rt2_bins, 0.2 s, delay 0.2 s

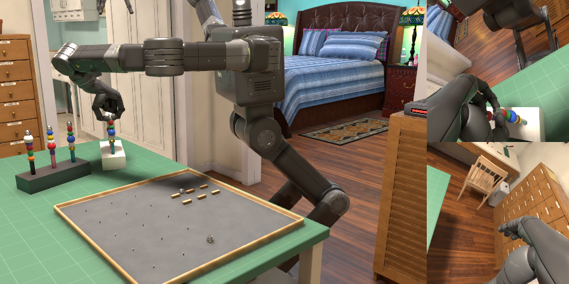R 418 -371 478, 0 0 -100, 100 0 0, 96, tips 15 -12 123, 21 106 124, 4 106 125, -13 107 122, -28 104 102. L 476 105 141, 0 -1 -100, 84 54 0, 2, tips 20 -34 106, 19 -57 108, 7 -45 63, -10 -43 56, -22 -41 51. Base. Camera 479 1350 423, -24 -93 -28, -97 26 -1

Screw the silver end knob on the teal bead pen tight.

0 128 128 128 128 128 128 0 128 128 128 128 128 128 128 128 128 128 128 128 128 128 128 128 128 128 128 128 124 255 128 128 128 128 128 128 128 128 128 128 128 128 128 128 128 128 128 128
